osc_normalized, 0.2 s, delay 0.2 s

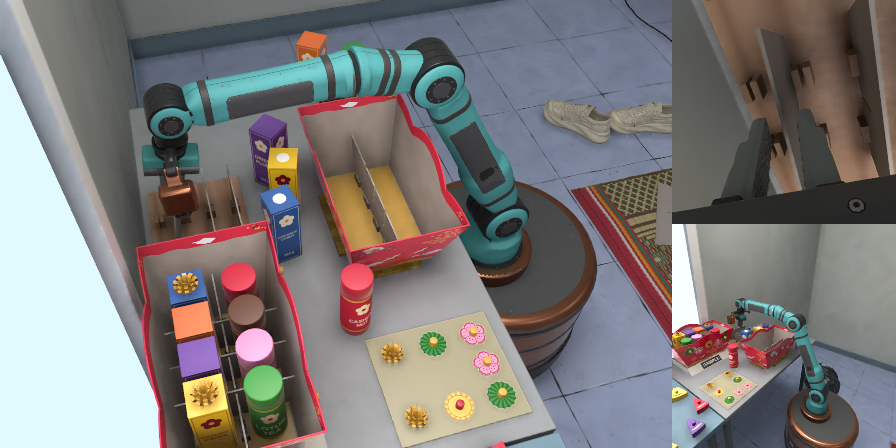R 863 -265 108, 12 -5 -99, -90 41 -13, 21. Base. Camera 1160 734 1188, -38 -51 -77, -81 59 1

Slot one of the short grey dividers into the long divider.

[0.001, -0.001, -0.004, 0.000, 0.000, 0.000, 0.62, 0.000, 0.000, 0.000]
